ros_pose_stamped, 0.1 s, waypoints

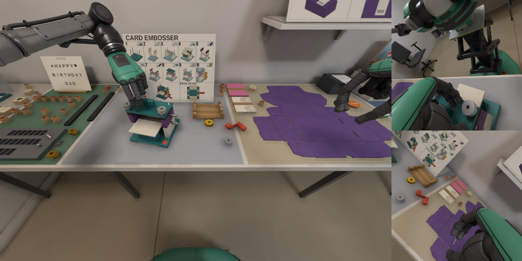R 421 -338 214, 0 0 -100, 98 20 0, 24, tips 15 27 125, 23 66 126, 6 67 126, -10 41 66, -21 39 59. L 566 204 144, -1 -1 -100, 77 64 -1, 32, tips 12 -23 124, 24 -71 126, 7 -70 125, -10 -40 66, -22 -39 60. Base. Head 0 32. Camera 198 0 388, 69 0 -72, 0 -100 0
right_pose: {position: {x: 0.4210, y: -0.3382, z: 0.2140}, orientation: {x: 0.633, y: 0.774, z: -0.001, w: 0.000}}
right_gripper: {position: 0.0241}
right_thumb: {thumb_x: 0.0148, thumb_y: 0.0272, thumb_z: 0.1248}
right_index: {index_x: 0.0235, index_y: 0.0660, index_z: 0.1256}
right_middle: {middle_x: 0.0062, middle_y: 0.0665, middle_z: 0.1258}
right_ring: {ring_x: -0.0099, ring_y: 0.0407, ring_z: 0.0662}
right_little: {little_x: -0.0209, little_y: 0.0390, little_z: 0.0592}
left_pose: {position: {x: 0.5660, y: 0.2038, z: 0.1436}, orientation: {x: -0.425, y: -0.905, z: 0.007, w: 0.002}}
left_gripper: {position: 0.0321}
left_thumb: {thumb_x: 0.0121, thumb_y: -0.0235, thumb_z: 0.1239}
left_index: {index_x: 0.0237, index_y: -0.0707, index_z: 0.1256}
left_middle: {middle_x: 0.0067, middle_y: -0.0704, middle_z: 0.1250}
left_ring: {ring_x: -0.0101, ring_y: -0.0404, ring_z: 0.0660}
left_little: {little_x: -0.0216, little_y: -0.0392, little_z: 0.0595}
base: {forward: 0.0000, left: 0.0000, turn_left: 0.000}
head: {pan: -0.001, tilt: 0.553}

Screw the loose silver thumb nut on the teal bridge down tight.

right_pose: {position: {x: 0.4210, y: -0.3388, z: 0.2140}, orientation: {x: 0.630, y: 0.777, z: -0.002, w: 0.000}}
right_gripper: {position: 0.0245}
right_thumb: {thumb_x: 0.0148, thumb_y: 0.0263, thumb_z: 0.1248}
right_ring: {ring_x: -0.0100, ring_y: 0.0407, ring_z: 0.0664}
right_little: {little_x: -0.0213, little_y: 0.0389, little_z: 0.0586}
left_pose: {position: {x: 0.5663, y: 0.2039, z: 0.1447}, orientation: {x: -0.425, y: -0.905, z: 0.006, w: 0.002}}
left_gripper: {position: 0.0277}
left_thumb: {thumb_x: 0.0124, thumb_y: -0.0282, thumb_z: 0.1233}
left_index: {index_x: 0.0237, index_y: -0.0713, index_z: 0.1255}
left_middle: {middle_x: 0.0069, middle_y: -0.0705, middle_z: 0.1250}
left_ring: {ring_x: -0.0101, ring_y: -0.0407, ring_z: 0.0653}
left_little: {little_x: -0.0213, little_y: -0.0388, little_z: 0.0590}
head: {pan: 0.001, tilt: 0.553}
